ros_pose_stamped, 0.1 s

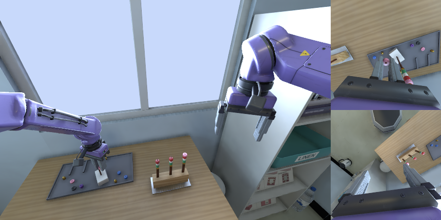R 478 -100 449, 0 0 -100, 0 100 0, 94. L 448 391 182, 0 1 -100, 4 100 1, 19. Base. Camera 138 22 699, 83 21 -51, 24 -97 0
right_pose: {position: {x: 0.4783, y: -0.1004, z: 0.4485}, orientation: {x: 0.002, y: 1.000, z: 0.001, w: 0.000}}
right_gripper: {position: 0.0940}
left_pose: {position: {x: 0.4484, y: 0.3905, z: 0.1822}, orientation: {x: 0.021, y: 1.000, z: 0.004, w: 0.000}}
left_gripper: {position: 0.0188}
base: {forward: 0.0000, left: 0.0000, turn_left: 0.000}

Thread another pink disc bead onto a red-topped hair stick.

left_pose: {position: {x: 0.4803, y: 0.3254, z: 0.1969}, orientation: {x: 0.021, y: 1.000, z: 0.001, w: 0.000}}
left_gripper: {position: 0.0000}
